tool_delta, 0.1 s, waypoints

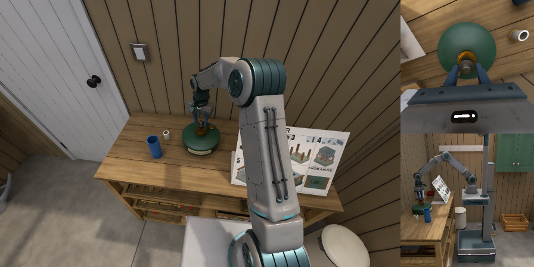R 3 595 604, 0 100 0, -93 0 36, 42. Base. Head 6 49. Camera 1553, 0 75 66, 100 0 0

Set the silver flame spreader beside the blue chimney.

R500500500500500500459 B500500500 E500500
